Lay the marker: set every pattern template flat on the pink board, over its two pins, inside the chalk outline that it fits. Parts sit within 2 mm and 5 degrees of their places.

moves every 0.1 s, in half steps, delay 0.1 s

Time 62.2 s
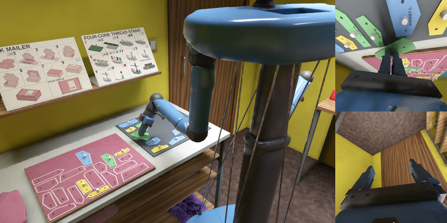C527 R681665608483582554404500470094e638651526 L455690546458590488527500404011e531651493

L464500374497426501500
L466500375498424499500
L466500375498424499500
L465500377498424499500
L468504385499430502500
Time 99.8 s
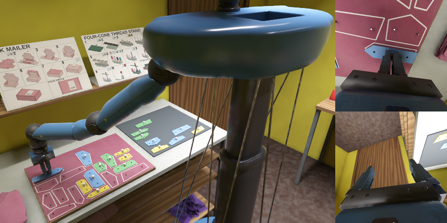C527 R612665597471582549414500449094e590651508 L351698478500600499422500438011e427619463

L500508500
hold
hold
L500502500500500500515
hold
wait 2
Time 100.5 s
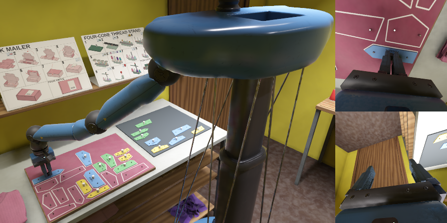C527 R612665597471582549414500449094e590651508 L351699478500600500422500438011e426618463

hold
hold
hold
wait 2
L500474500
L506452505
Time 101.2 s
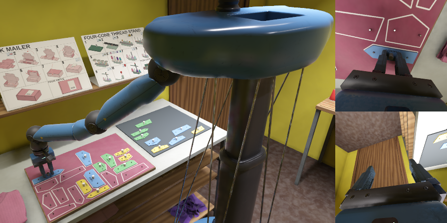C527 R612665597471582549414500449094e590651508 L351700478500600500422500438026e426618463

L541462533
L578482563
L597494577
L602498580500498500500
L602502580
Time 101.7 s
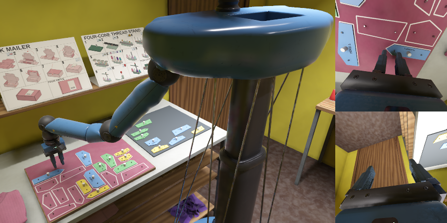C527 R612665597471582549414500449094e590651508 L365692489499600500422499438026e441632466

L601502579501498498500
L601502579
L602502580500498497500
L602500581
L599500581500498500500
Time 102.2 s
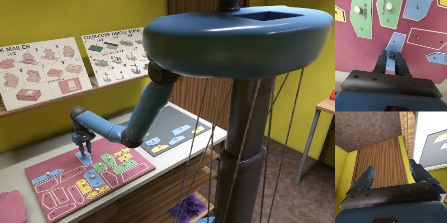C527 R612665597471582549414500449094e590651508 L392692511500600499423499436026e460642470

L599502578
L599502578501498498500
L599500581
L599500581501498498500
L599500578
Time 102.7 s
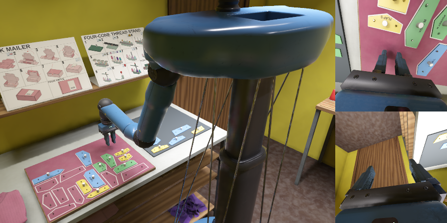C527 R612665597471582549414500449094e590651508 L420692534500600499424499435026e472645475

L599500578
L598500580501498498500
L598500580
L588508573
L572520558
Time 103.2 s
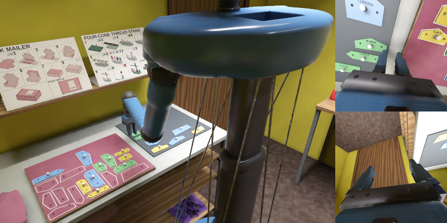C527 R612665597471582549414500449094e590651508 L447692556500600499425500433026e479643483

L542516534
L514506511
hold
hold
L498498499500498500500
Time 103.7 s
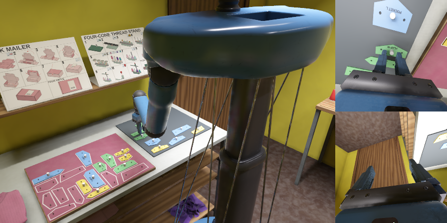C527 R612665597471582549414500449094e590651508 L457695564500600500425500434026e482641488

L500502500
L497514500
L497528500
L498530499
L498524499
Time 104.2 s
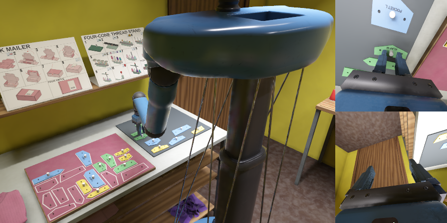C527 R612665597471582549414500449094e590651508 L457698564500600499426500433026e482641488

L500512500
hold
hold
L500500500502500501474
hold
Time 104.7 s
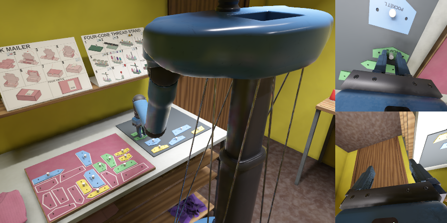C527 R612665597471582549414500449094e590651508 L457702564500600500426500433026e482641488

hold
hold
hold
hold
hold
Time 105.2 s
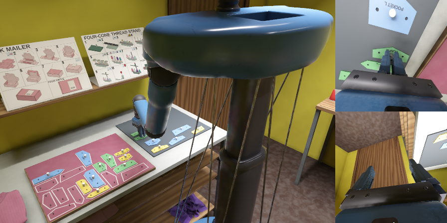C527 R612665597471582549414500449094e590651508 L457702564500600500426500433011e482641488

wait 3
L500466500
L494436491500502500500
L467446453498508499500
L438470412498516499500
L424488394500526500500
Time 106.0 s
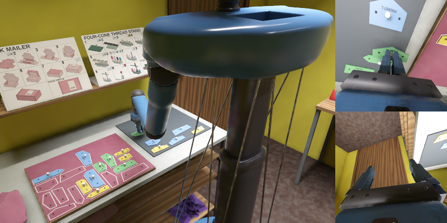C527 R612665597471582549414500449094e590651508 L454692560500600500424500435011e481643485

L422498393499536502500
L422502393497542500500
L422500393497542500500
L424500394499542502500
L424502394499542502500
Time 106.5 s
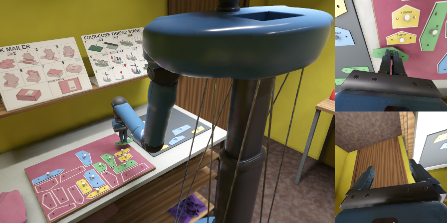C527 R612665597471582549414500449094e590651508 L433691531500600500407500463011e480648468

L422502393499542502500
L421500392500544500500
L422500393498544499500
L422502393497542500500
L422502393499542502500
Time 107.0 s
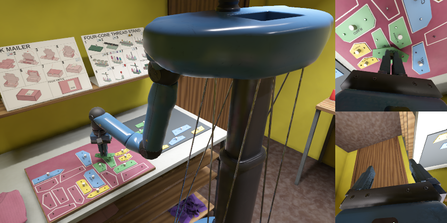C527 R612665597471582549414500449094e590651508 L412691502501600501400501503011e478649460

L422500393499542502500
L422500393499542502500
L421500395499542502500
L421500395499544502500
L422500393499544502500
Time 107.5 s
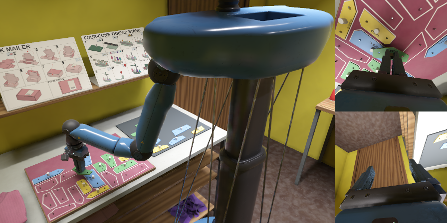C527 R612665597471582549414500449094e590651508 L391691473500600501409500541011e467647455

L421500392499542502500
L423502396499540502500
L432510407499538502500
L445518422499532502500
L469512455497518500500
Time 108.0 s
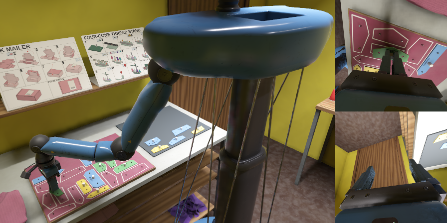C527 R612665597471582549414500449094e590651508 L371692445500600501432499573011e450640447

L491504486
hold
hold
L499510502
L499520502
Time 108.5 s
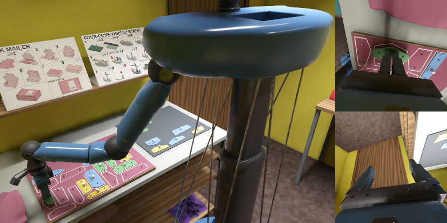C527 R612665597471582549414500449094e590651508 L367694439500600499438500578011e447637445

L500524500
L500524500
L502516501
hold
L500500500
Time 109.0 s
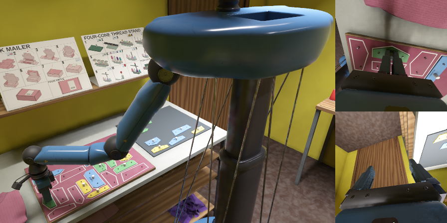C527 R612665597471582549414500449094e590651508 L367699439500600500437500578011e447637445

hold
L500500500502500501515
hold
L500500500500500500500
hold
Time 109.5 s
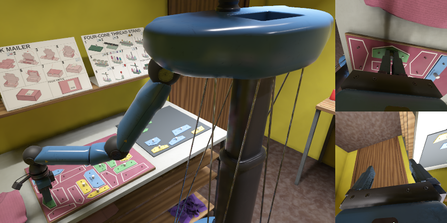C527 R612665597471582549414500449094e590651508 L367699439500600500437500578011e447637445

hold
hold
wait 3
L500474500
L504452508
L524462545500506500500
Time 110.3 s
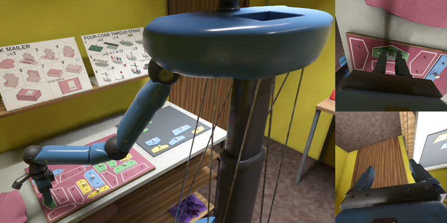C527 R612665597471582549414500449094e590651508 L367697439500600500437500578026e447637445

L549486586499512502500
L562498605498520503500
L562498608496528505500
L559500606496530505500
L557502604498530506500
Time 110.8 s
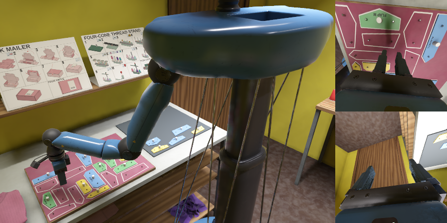C527 R612665597471582549414500449094e590651508 L379692461497600498450500586026e460644453

L559502606498532506500
L559500606498532506500
L558500607500530507500
L558500607501530506500
L558500607501532506500
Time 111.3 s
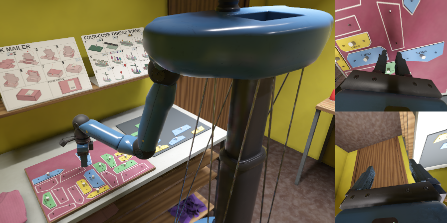C527 R612665597471582549414500449094e590651508 L395692491489599497477500597026e473648459

L559500606500532507500
L559500606501530506500
L556500606501530506500
L556500609501532506500
L558498610502532507500
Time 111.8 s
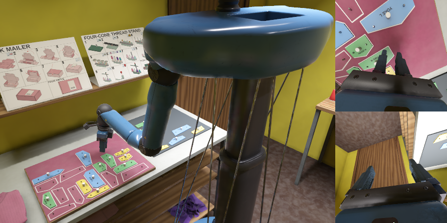C527 R612665597471582549414500449094e590651508 L411692520483598501507501600026e478648465

L559498608502532507500
L556498609504532505500
L558500607504530505500
L558500610505530506500
L558498610505532506500
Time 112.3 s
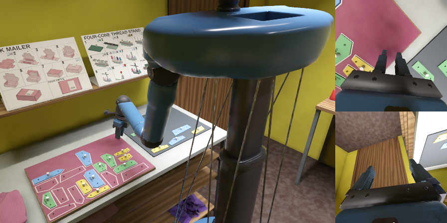C527 R612665597471582549414500449094e590651508 L427692550478597508537501593026e479645477

L559498608504532505500
L559498608504530505500
L558498610506530505500
L560498611506532505500
L558500607506532505500
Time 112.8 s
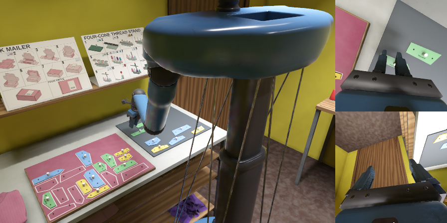C527 R612665597471582549414500449094e590651508 L444692581476595519562500578026e481638494

L551508595505528504500
L543514577506522502500
L522510544504512501500
hold
hold
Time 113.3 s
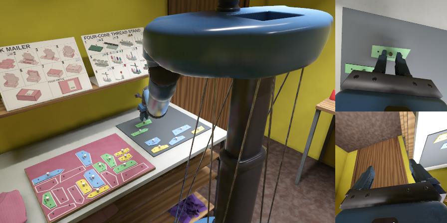C527 R612665597471582549414500449094e590651508 L457694604478594527578500562026e484627510

hold
L498500499
hold
hold
hold
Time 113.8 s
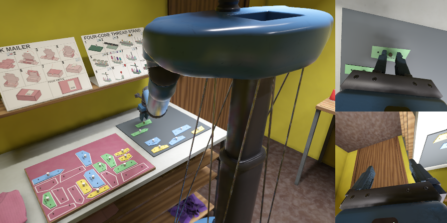C527 R612665597471582549414500449094e590651508 L456694603478594528578500562026e484627509

L498500499
hold
L500500500
hold
L500508500
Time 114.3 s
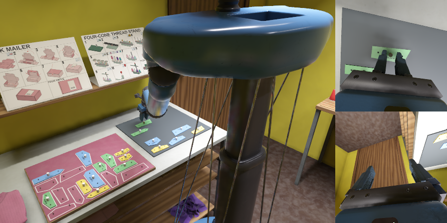C527 R612665597471582549414500449094e590651508 L456694603478594528578500562026e484627509

L500522500
L500530500
L500526500
L500516500
hold
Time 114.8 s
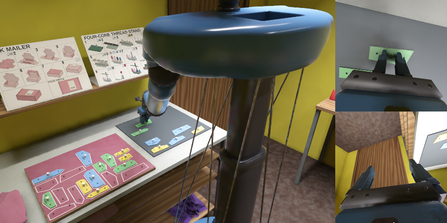C527 R612665597471582549414500449094e590651508 L456700604478594528578500562026e483626511

hold
L501500498500500500474
hold
L500500500
hold
hold
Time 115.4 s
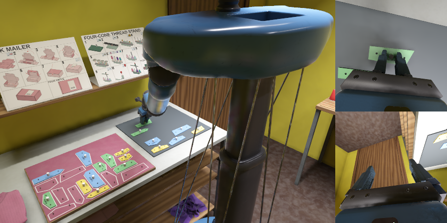C527 R612665597471582549414500449094e590651508 L456701603478594528578500562020e483626511

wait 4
L500498500
hold
L500498500
hold
hold
L500466500
L496436492500498500500
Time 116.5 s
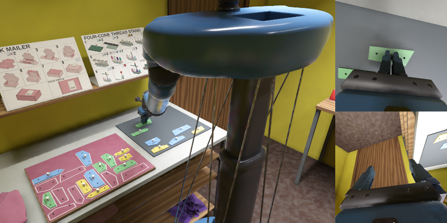C527 R612665597471582549414500449094e590651508 L456700604478594527578500562011e483626511

L470446456500486500500
L442470417500470500500
L427490396500448500500
L425498392500428500500
L425502392497418500500
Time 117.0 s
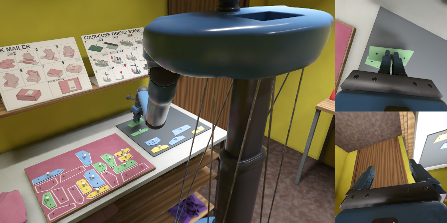C527 R612665597471582549414500449094e590651508 L444690586471594521556499583011e482636498

L427502394497418500500
L428500392499418502500
L431500392499418502500
L431500392497418500500
L432502390498416499500
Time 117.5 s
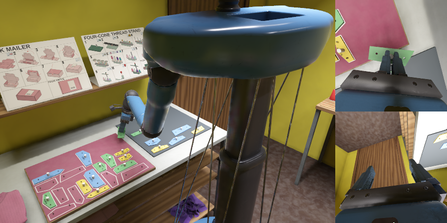C527 R612665597471582549414500449094e590651508 L425690556465594495483499598011e478641488

L432502393500416500500
L434500394499418502500
L434500394497420500500
L436500395497420500500
L437498396499418502500
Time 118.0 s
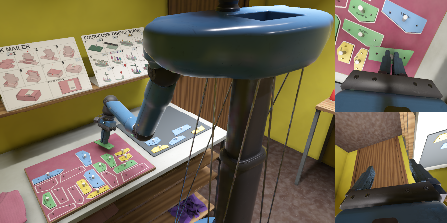C527 R612665597471582549414500449094e590651508 L406690527480594471418500557011e470641482

L439500398500418500500
L438500399500420500500
L439498400500420500500
L440498403500420500500
L440500406499422502500
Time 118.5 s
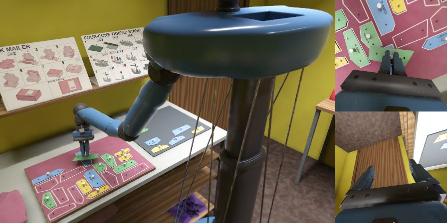C527 R612665597471582549414500449094e590651508 L389690499506594466402500483011e455637477

L446510418499430502500
L457518433500444500500
L476512462500468500500
L491502488
hold
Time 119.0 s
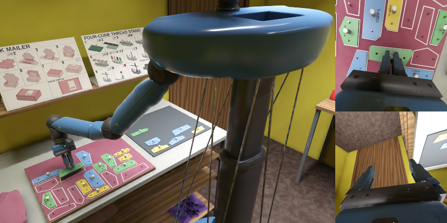C527 R612665597471582549414500449094e590651508 L378693482522594473422500437011e440630470

hold
hold
L500512500
L500524500
L500528503
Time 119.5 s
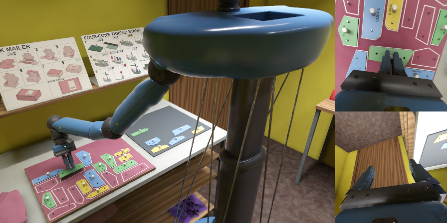C527 R612665597471582549414500449094e590651508 L378695482522594472422500438011e440630470

L500524503
L500512500
hold
hold
hold
L500500500500500500515
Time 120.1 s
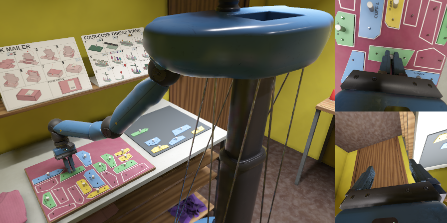C527 R612665597471582549414500449094e590651508 L378698482522594472422500438011e439629470

hold
hold
hold
hold
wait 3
L500474500
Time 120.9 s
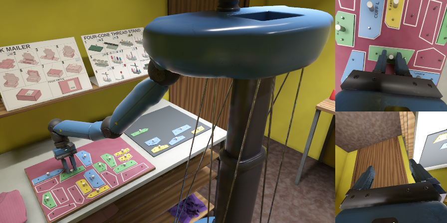C527 R612665597471582549414500449094e590651508 L378699482522594472422500438026e439629470

L505454506
L533464542502500501500
L565486580505500504500
L578496600510498507500
L580500601513498510500
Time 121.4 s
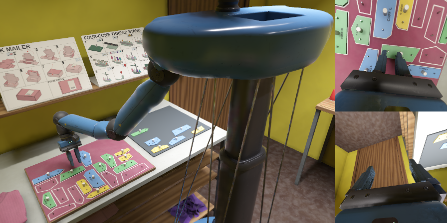C527 R612665597471582549414500449094e590651508 L385692491520595474422500438026e446633472

L581502595514500511500
L587502591516500512500
L589502588516500512500
L593502583516500512500
L598502580516500512500
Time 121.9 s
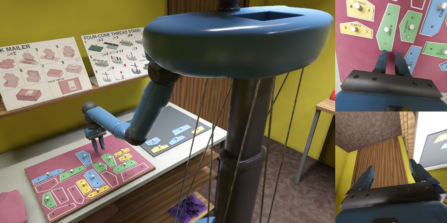C527 R612665597471582549414500449094e590651508 L408692517509599487422499438026e464642474

L602500573516500509500
L606500566512500507500
L609502558509500504500
L614502552506500502500
L617500544
